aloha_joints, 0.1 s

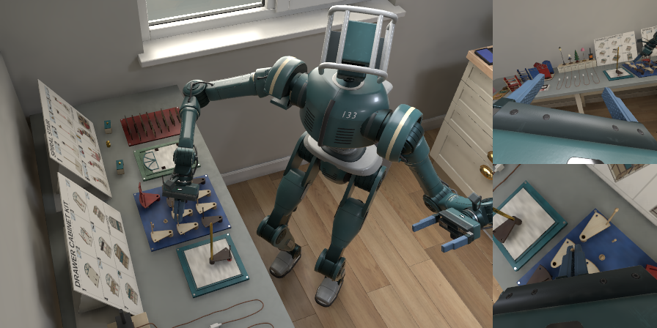R joints 57 59 -66 97 -113 54 12, 563 -280 66, 50 24 -83, 43 -90 0, 2. L joints -17 29 69 123 112 -79 115, 319 435 287, 86 -51 -7, -49 -77 -41, 110. Torso joints 372. Base. Camera 1294 454 1411, -58 -38 -73, -58 82 4
[-0.296, 0.505, 1.209, 2.138, 1.951, -1.384, 2.000, 1.00, 0.994, 1.029, -1.144, 1.696, -1.980, 0.948, 0.209, 0.02, 0.372, 0.000, 0.000, 0.000]

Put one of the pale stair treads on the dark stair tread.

[-0.296, 0.505, 1.209, 2.138, 1.951, -1.384, 2.000, 1.00, 1.019, 1.037, -1.131, 1.712, -1.959, 0.983, 0.209, 0.00, 0.372, 0.000, 0.000, 0.000]
